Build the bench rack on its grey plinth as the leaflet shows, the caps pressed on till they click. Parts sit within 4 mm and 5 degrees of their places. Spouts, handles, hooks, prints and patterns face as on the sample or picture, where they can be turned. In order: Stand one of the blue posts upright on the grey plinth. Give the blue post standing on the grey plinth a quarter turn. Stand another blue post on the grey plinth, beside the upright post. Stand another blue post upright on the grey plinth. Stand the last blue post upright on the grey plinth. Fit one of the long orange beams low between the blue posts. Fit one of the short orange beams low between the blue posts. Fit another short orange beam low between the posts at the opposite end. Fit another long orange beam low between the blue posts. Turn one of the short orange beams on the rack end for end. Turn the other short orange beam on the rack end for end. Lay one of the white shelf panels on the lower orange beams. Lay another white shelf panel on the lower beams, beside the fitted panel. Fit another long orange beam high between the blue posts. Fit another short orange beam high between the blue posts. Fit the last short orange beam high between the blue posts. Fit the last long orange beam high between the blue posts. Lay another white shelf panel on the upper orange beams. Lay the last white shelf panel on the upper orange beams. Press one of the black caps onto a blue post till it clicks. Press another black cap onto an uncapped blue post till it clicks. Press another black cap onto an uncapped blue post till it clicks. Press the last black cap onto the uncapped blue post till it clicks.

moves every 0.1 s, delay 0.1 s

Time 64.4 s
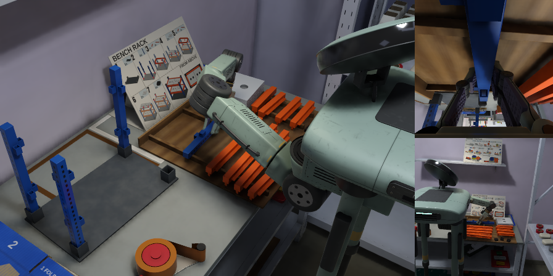C539 R506745575473584453586500450025e504673518

hold
hold
hold
hold
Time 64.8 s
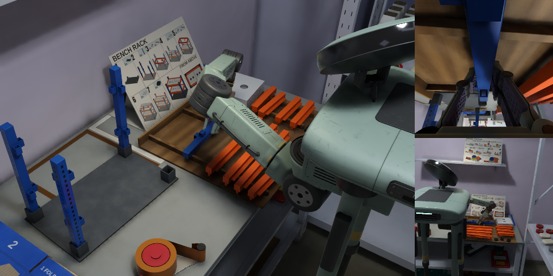C539 R506745575473584453586500450025e504673518

hold
R500499500
R500494500
R500488500
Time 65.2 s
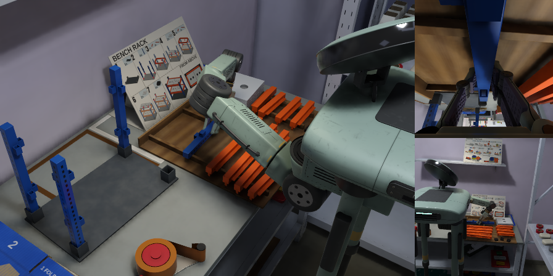C539 R506745575473584453586500450024e504673518

R500480500
R500474500
R500477500
R500483501
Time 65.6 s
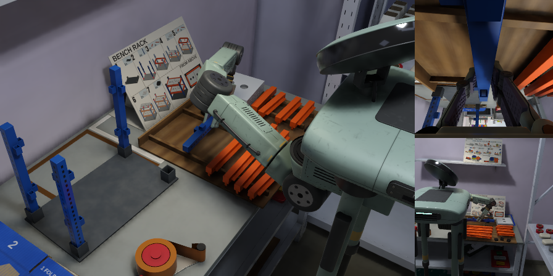C539 R506736575473584453586500450024e505669517

hold
R501497500
hold
hold
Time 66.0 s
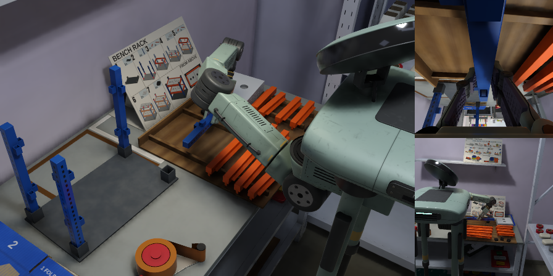C539 R506734575473584453586500450024e505667516

R497495497502500498500
R493491494504501496500
R487484488507501492500
R483479482510500489500
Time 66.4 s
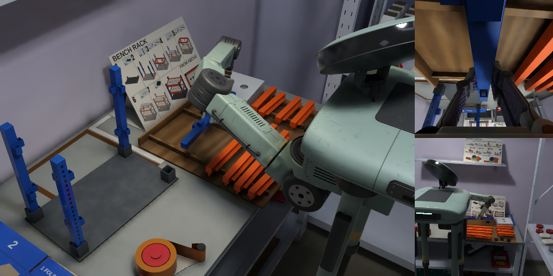C539 R505731573476587457586498449024e503666513

R478473476513500486500
R476469472515501484500
R476469469516501483500
R477471468517501483500
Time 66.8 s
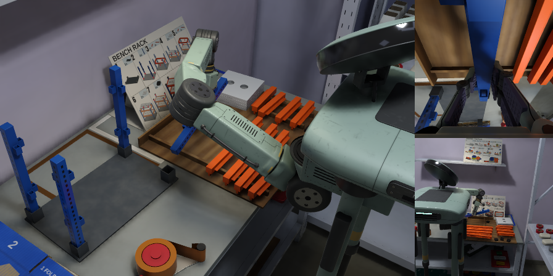C539 R495720562495597477584491447024e492660490

R478473468518501484500
R479475467518501485500
R482478468518501486500
R483479469519500486500
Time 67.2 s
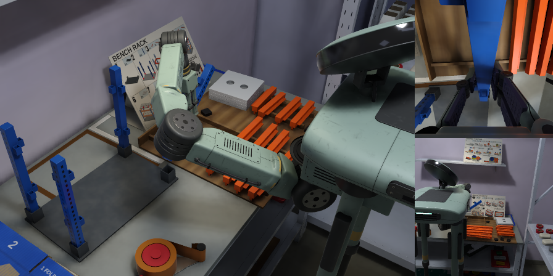C539 R486709548518598504580488442024e485662461

R484481469519500486500
R485482469520500487500
R486484470521499488500
R486485470521499489500
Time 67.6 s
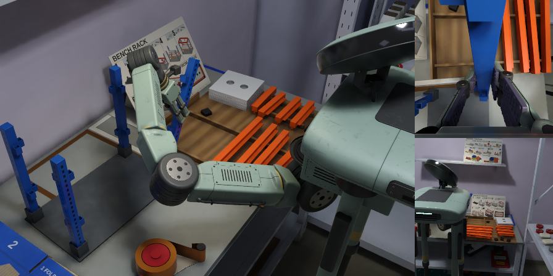C539 R479701535536587533579491439024e484675436

R486487471520499489500
R487488473518499489500
R489490476517499491500e509532476
R491492479515498492500e509526479
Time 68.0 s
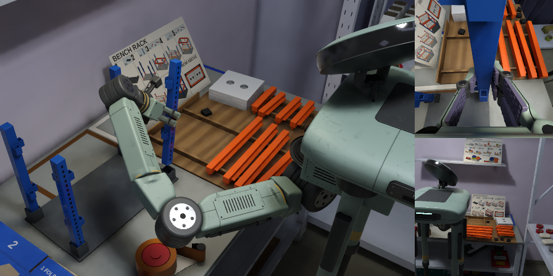C539 R474696523547567557579497438024e487692419

R493494485510499494500e507519487
R496497491506500496500
R498498496
hold
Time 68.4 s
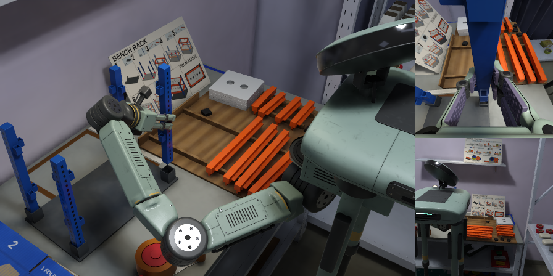C539 R471694517551555567580500439024e490701413

R500499500500500500500
hold
hold
hold
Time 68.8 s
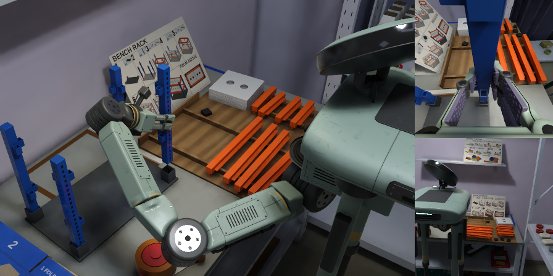C539 R471694517551555567580500439024e490702413

R500503500
R500508500
R500515499
R500519499
R500518500
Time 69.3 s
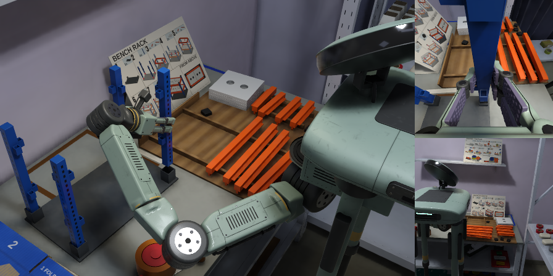C539 R471698517551555567580500439024e490704413

R500515500
R500514500
R500514499
R500515499
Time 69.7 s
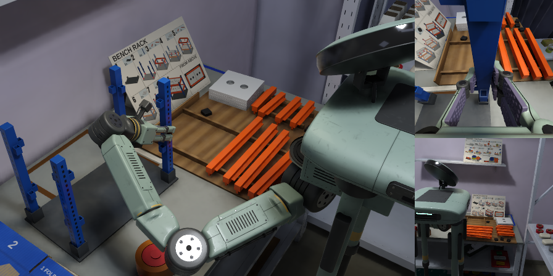C539 R471705517551554567580500439024e491709412

R500514500501500500500
R500512500
R500509500
R500505500
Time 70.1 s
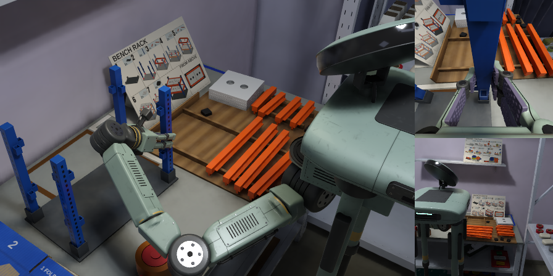C539 R471712517551554567580500439024e493713411

hold
hold
R500501500500500500514
hold
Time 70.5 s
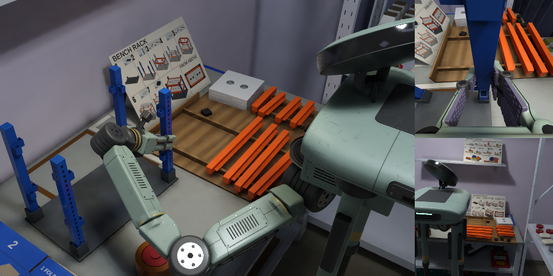C539 R471713517551554567580500439024e493714411

hold
hold
hold
hold
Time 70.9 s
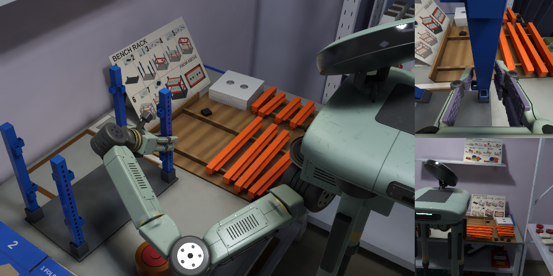C539 R471713517551554567580500439039e493714411

R499498498
R496495494
R492491489
R488487485
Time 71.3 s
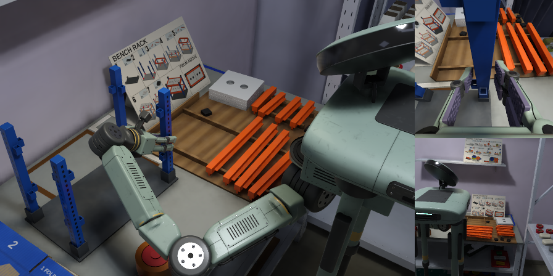C539 R470712515551554567580500439039e493714411

R490488481499500501500
R496493477496500503500
R509503476492501507500e510485483
R524515476486501511500e516484476
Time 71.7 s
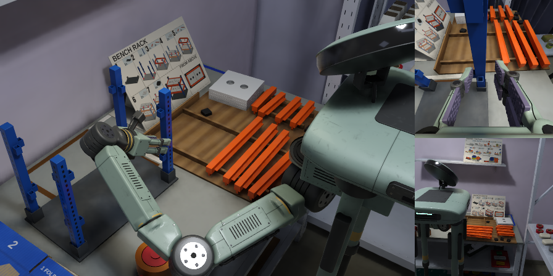C539 R467708506549558565580501440039e494710408

R535524481483501513500e518483475
R538526490482500514500
R538524503482500514500
R540523514482500514500
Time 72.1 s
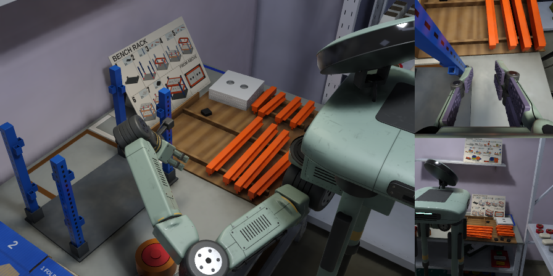C539 R482718500535581547579501439038e501703398

R540520522483499513500
R538517527485499512500
R538514531486499511500
R538510533486499509500
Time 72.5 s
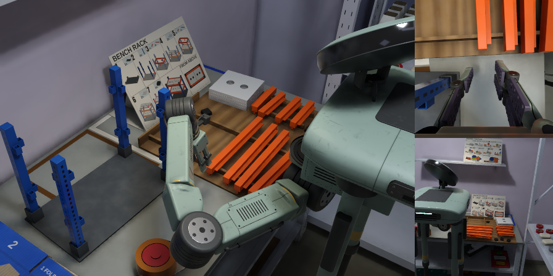C539 R499726510518595526580501440038e497688404

R538507533487499509500
R538505534488498509500
R538501534489497509500e482478576
R538497534490497509500e483497583
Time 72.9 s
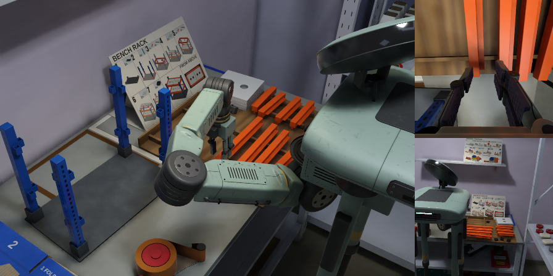C539 R515729525503600506581501441039e488668430

R538495533491498508500e493495582
R537492529491498506500e502495577
R536490525491498505500e508495570
R532491522492498504500
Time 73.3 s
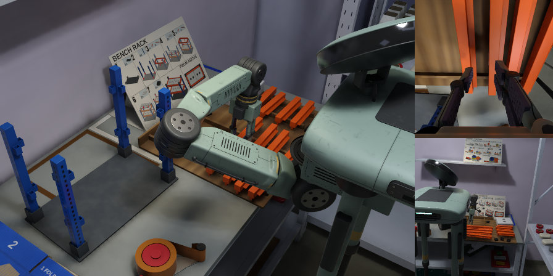C539 R529727537493600493583502444039e484665466

R525493516495499503500
R518494511497500502500
R509497506498500501500
hold
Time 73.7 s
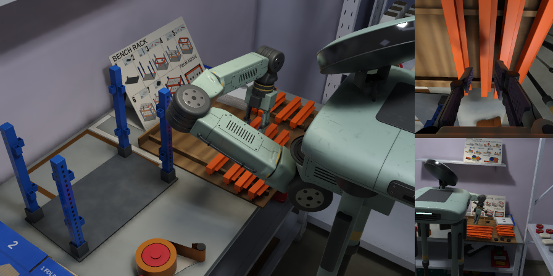C539 R541724545488598484583501445039e490661485

hold
hold
hold
hold
hold
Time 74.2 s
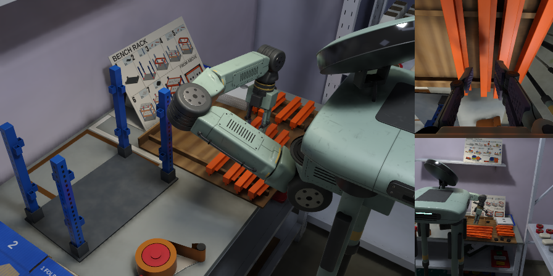C539 R541724545488598483584501445039e490661486

hold
R499506500
R499513500
R500521500
R500527499499499499500
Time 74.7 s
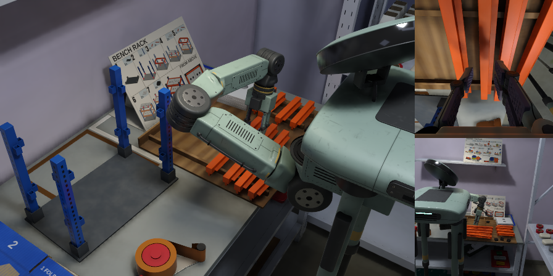C539 R541727545488598483584501445039e490662487

R500528500
R500525500500500500500
R500519500
R500513500
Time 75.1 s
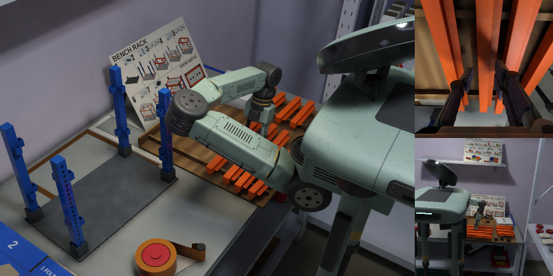C539 R541739545488598482584500446039e488667489

R500507500
hold
hold
R500500500500500500474
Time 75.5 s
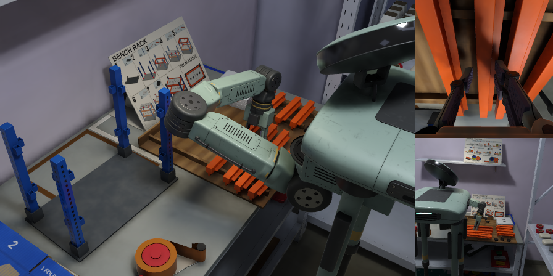C539 R541741545489598482584500446039e488669489

hold
hold
hold
hold
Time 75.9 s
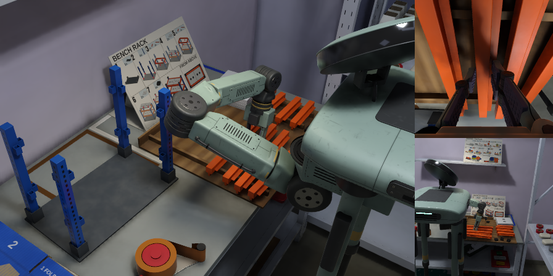C539 R541741545489598483584500445023e488669489

hold
hold
hold
hold
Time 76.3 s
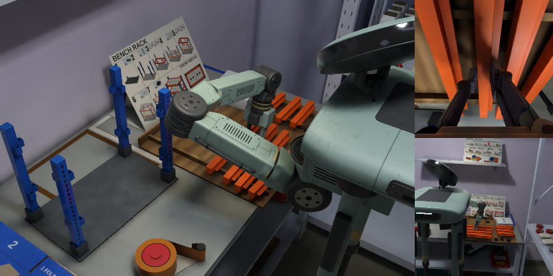C539 R541741545489598482584500445022e488669489

hold
hold
hold
R500499500
R500494500
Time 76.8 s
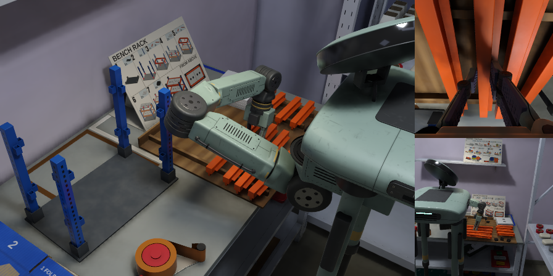C539 R541741545489598482584500445022e488669489

R500488500
R500481500
R500476500
R499479500
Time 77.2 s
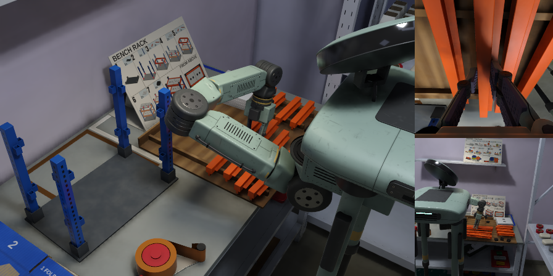C539 R541735545489598483584500445022e489666488

R500485500
R500493500
R500498500
hold
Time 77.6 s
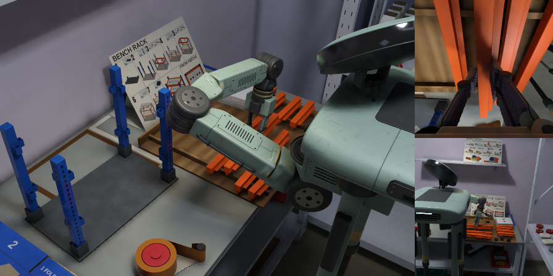C539 R541730545489598482584500445022e489664487

hold
R495497503500501500500
R489493507501502501500
R480489512501503501500
R472485517502505502500
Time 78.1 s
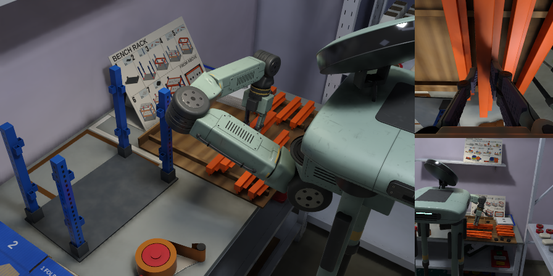C539 R538728547488598483583501444022e489663487

R464480521502506503500
R458477524503507503500
R455477522504506502500
R453477519504506501500
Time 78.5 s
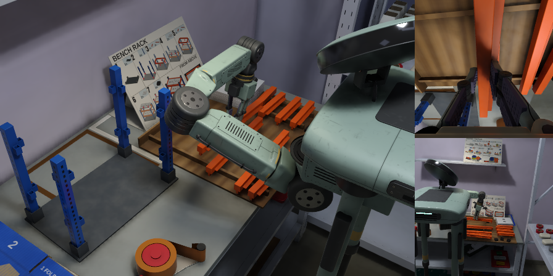C539 R521719556484598488577505436022e489662484

R450478514504505501500
R448480509504504501500
R448482502504503500500
R447483495503502500500
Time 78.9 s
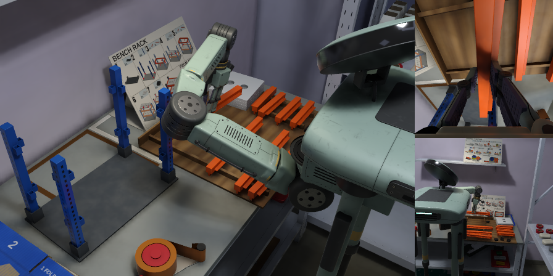C539 R500710561483598495573509432022e487662479

R447485488502501500500
R448487482501500500500
R451489476501499499500
R453491472
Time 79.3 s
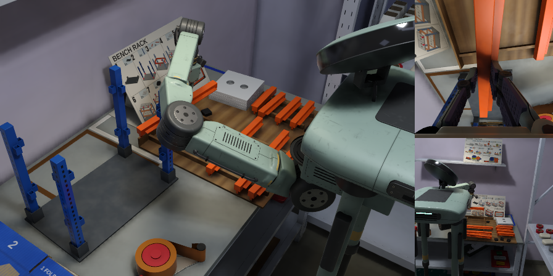C539 R477704555484599497572510431022e485663470

R455493468500499499500
R457494464499498498500
R460496463498497498500
R460498461498497498500
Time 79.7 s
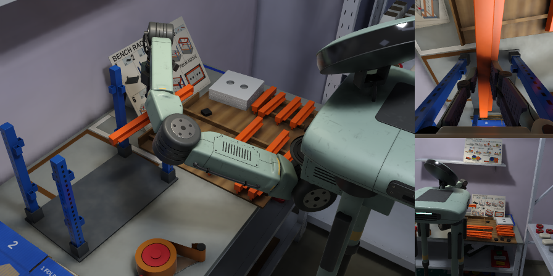C539 R458702541487599497574508433022e484664459

R462500460497497498500
R462502459497497498500
R462505461497496499500
R461508463497496500500
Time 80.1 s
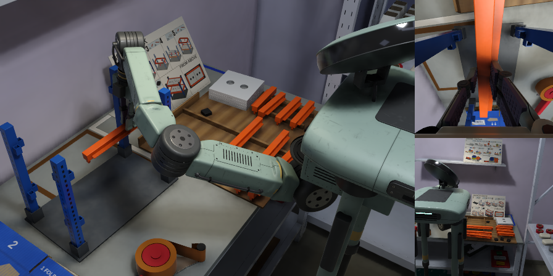C539 R441702523491599493577503436022e484666450

R461510468496496501500
R462511472496496502500
R464511476496497503500
R468510480496497503500
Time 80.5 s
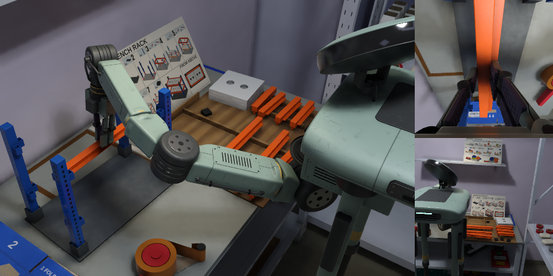C539 R424707509490599487581500441022e483668447

R477507486497498502500
R485505492498499502500
R493502497
R498500500
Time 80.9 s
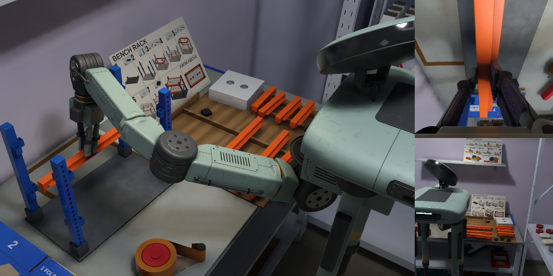C539 R416710504489598483582500443022e483670449

hold
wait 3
R501499501
hold
hold
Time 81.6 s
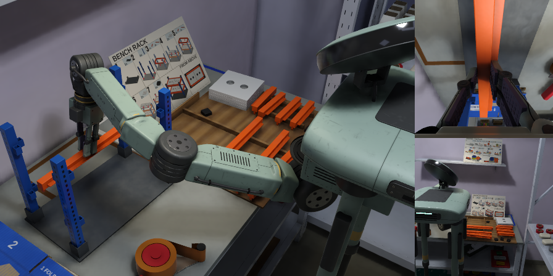C539 R415710504488598483582500443022e483670449

hold
R496502503500499500500
R492504506500498500500
R489504508500498500500
R487502509500497500500
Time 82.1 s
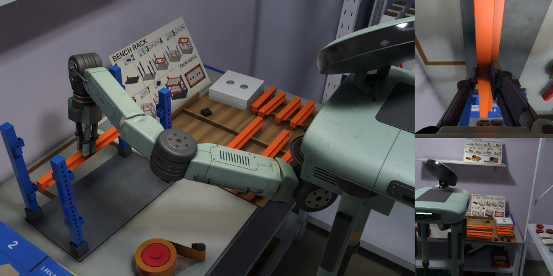C539 R414710505488598483583500444022e482670452

R490500509
R494499509
R495499509500502501500
R493499509500504500500
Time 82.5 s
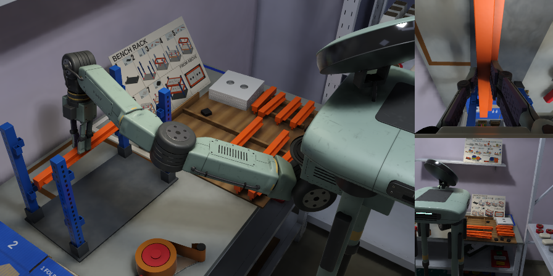C539 R410711509489598482584499446022e482671461

R491501507500505500500
R491504504500505500500
R495508501500504501500
R499511501
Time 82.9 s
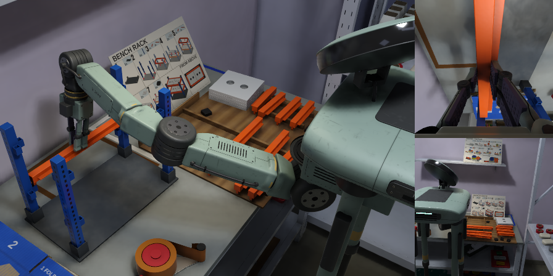C539 R406712512488598483580499441022e482672467

R500511500500500500500
R500509500
R500505500
hold
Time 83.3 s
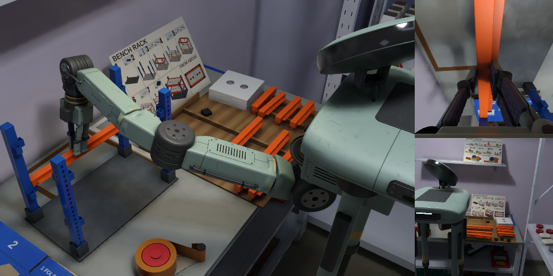C539 R406716512488598483580500440022e481674465

hold
R500501500500500500514
hold
hold
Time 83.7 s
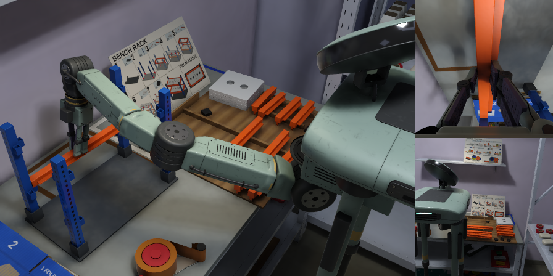C539 R406717512488598483580500440025e481674465

hold
hold
hold
R500497500
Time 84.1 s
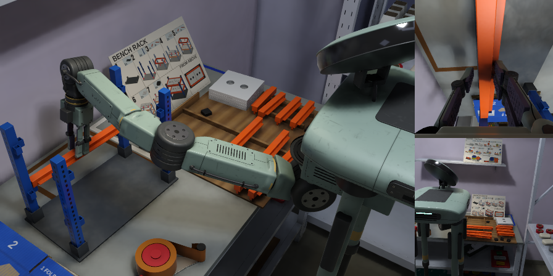C539 R406717512488598483580500440036e481674465

R500491500
R500482503501500501500
R499474508503500502500
R498468519507501504500
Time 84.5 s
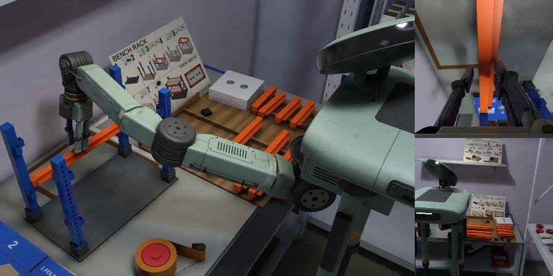C539 R406712513487598484580501440036e481673466

R496465531512502506500
R495465539514503507500
R496464543515503508500
R499467544514503508500
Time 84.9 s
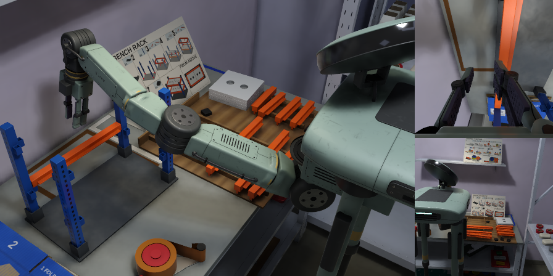C539 R404696527478598502577519439036e484667472

R503468545513502508500
R508472546511502508500
R515477546508502507500
R522482546505501506500
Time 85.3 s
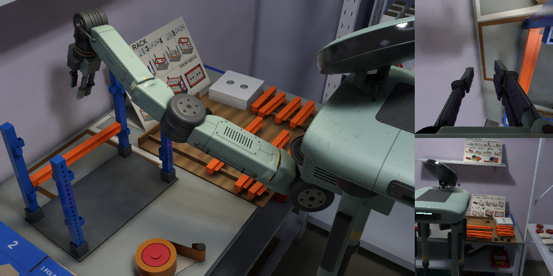C539 R406683546467592520572538441036e487663477

R527487545503501504500
R532493544502501503500
R536498540
R540502538
